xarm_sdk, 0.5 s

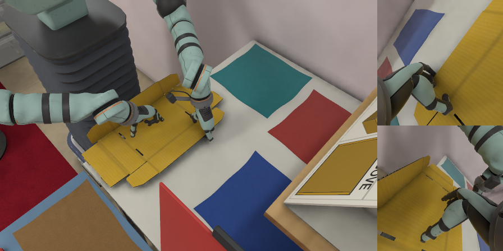R 456 -58 50, -1 0 -100, 18 98 0, 61, tips 13 -10 103, 13 89 104, 5 37 62. L 557 62 14, -34 6 -94, -93 14 35, 27, tips 13 -12 90, 13 -66 91, 5 -37 62. Base. Camera 915 -333 780, -42 41 -81, 71 71 -1
right.set_servo_cartesian([456.4, -57.7, 49.7, 179.9, -0.5, 169.4])
right.set_gripper_position(640)
right.move_thumb(12.9, -10.4, 103.3)
right.move_index(12.6, 89.3, 103.7)
right.move_middle(5.3, 36.6, 62.3)
left.set_servo_cartesian([556.8, 62.1, 14.0, 159.7, 0.4, -98.8])
left.set_gripper_position(287)
left.move_thumb(13.2, -11.9, 90.3)
left.move_index(13.1, -66.3, 91.2)
left.move_middle(5.2, -37.0, 62.4)
base.move(0.0, 0.0, 0.0)

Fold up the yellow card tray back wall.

right.set_servo_cartesian([456.0, -57.7, 19.9, 179.9, -0.3, 169.2])
right.set_gripper_position(639)
right.move_thumb(13.3, -9.9, 103.0)
right.move_index(13.4, 89.5, 103.9)
right.move_middle(5.3, 36.7, 62.3)
left.set_servo_cartesian([556.7, 62.0, 14.2, 159.7, 0.3, -98.8])
left.set_gripper_position(283)
left.move_thumb(13.1, -11.9, 90.2)
left.move_index(13.1, -66.2, 92.2)
left.move_middle(5.2, -36.0, 62.4)
